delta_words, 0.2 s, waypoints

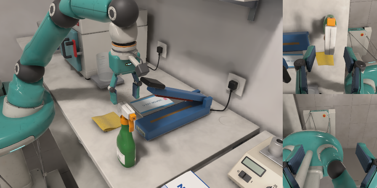R -594 231 423, 0 100 0, -83 0 -55, 96. L -39 342 566, 0 100 0, -88 0 -47, 57. Camera 596, 1 51 86, 100 -2 0

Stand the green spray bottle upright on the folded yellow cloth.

R right 0 L down 26 tipaway 0 close 5
